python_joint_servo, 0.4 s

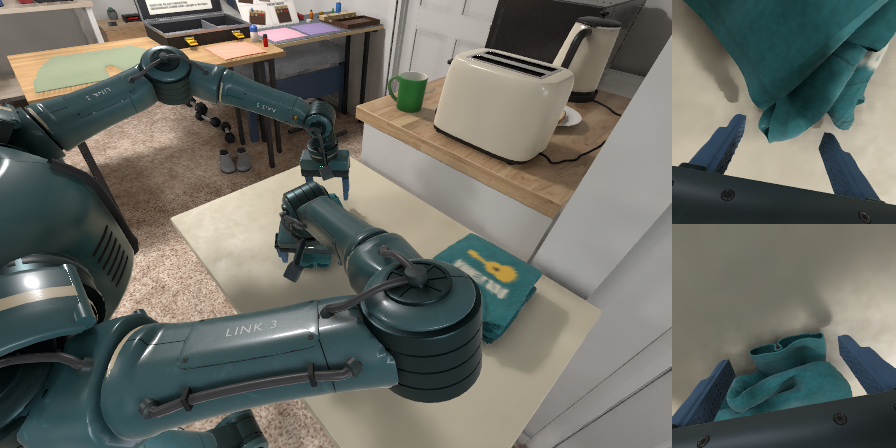R joints 107 39 -115 118 -97 54 -146, 436 -89 29, 24 24 -94, -73 69 0, 105. L joints 103 6 -122 59 -68 67 -93, 601 56 32, 14 -1 -99, -65 75 -9, 75. Torso joints 261. Base. Camera 145 -469 553, 50 55 -67, 75 -66 3
right.servo_j([1.862, 0.678, -2.014, 2.055, -1.690, 0.945, -2.547])
right.gripper.move(0.105)
left.servo_j([1.806, 0.112, -2.123, 1.031, -1.181, 1.166, -1.616])
left.gripper.move(0.075)
torso.move(0.261)
base.move(0.000, 0.000, 0.000)

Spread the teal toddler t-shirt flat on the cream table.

right.servo_j([1.821, 0.632, -2.048, 2.006, -1.731, 0.897, -2.532])
left.servo_j([1.743, 0.092, -2.133, 0.975, -1.197, 1.134, -1.637])
